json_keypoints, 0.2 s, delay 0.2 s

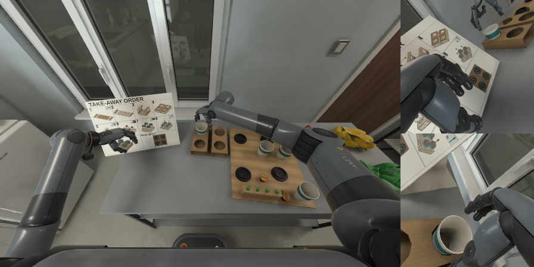R 683 -19 115, 0 -1 -100, 71 70 -1, 88, tips 17 -6 124, 28 99 125, 6 99 125, -13 41 66. L 508 342 133, 13 -21 -97, -77 60 -23, 44, tips 17 -17 124, 26 -77 124, 6 -77 124, -15 -77 121. Base. Head 0 49. Camera 129 2 654, 66 0 -75, 0 -100 0
{"right": {"points": [683.5, -18.3, 234.6, 644.8, -57.4, 115.0, 721.9, 18.6, 114.2], "thumb": [17.1, -5.9, 123.6], "index": [28.4, 99.0, 124.7], "middle": [5.6, 98.6, 124.8], "ring": [-13.1, 40.5, 66.3]}, "left": {"points": [492.7, 367.8, 249.5, 483.7, 361.4, 125.9, 532.7, 323.4, 140.7], "thumb": [16.7, -17.0, 123.6], "index": [26.3, -77.2, 124.3], "middle": [5.6, -77.1, 124.4], "ring": [-15.3, -77.2, 121.4]}, "base": [0.0, 0.0, 0.000], "head": [0.001, 0.849]}

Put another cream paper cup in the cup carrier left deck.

{"right": {"points": [647.8, -103.5, 244.0, 605.2, -138.0, 124.4, 689.8, -70.9, 123.6], "thumb": [17.0, -5.4, 123.5], "index": [27.9, 98.5, 124.6], "middle": [5.6, 98.8, 124.8], "ring": [-13.2, 40.6, 65.7]}, "left": {"points": [492.3, 366.8, 250.2, 483.3, 360.6, 126.5, 532.3, 322.6, 141.4], "thumb": [16.7, -17.2, 123.6], "index": [26.6, -76.6, 124.3], "middle": [5.6, -76.6, 124.4], "ring": [-15.5, -76.8, 121.3]}, "head": [-0.001, 0.850]}
